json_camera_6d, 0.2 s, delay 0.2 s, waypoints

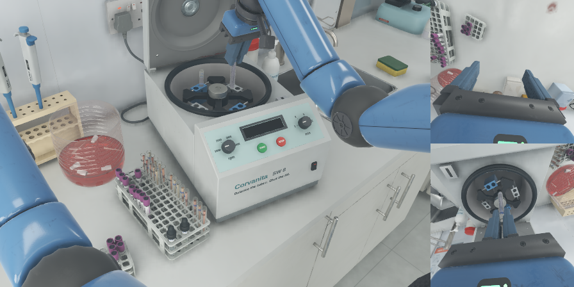R 43 -196 918, -22 52 82, -85 31 -42, 11. L -337 89 643, -4 77 64, -76 39 -52, 94. Camera 743, 4 -77 -64
{"right": {"position": [0.043, -0.196, 0.918], "rotation": [0.476, 0.795, -0.376, -0.851, 0.310, -0.423], "gripper": 0.011}, "left": {"position": [-0.337, 0.089, 0.643], "rotation": [0.648, 0.504, -0.570, -0.761, 0.394, -0.516], "gripper": 0.094}}

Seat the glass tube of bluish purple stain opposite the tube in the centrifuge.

{"right": {"position": [0.053, -0.168, 0.968], "rotation": [0.472, 0.798, -0.376, -0.855, 0.309, -0.417], "gripper": 0.008}, "left": {"position": [-0.337, 0.089, 0.642], "rotation": [0.648, 0.504, -0.570, -0.760, 0.394, -0.516], "gripper": 0.094}}
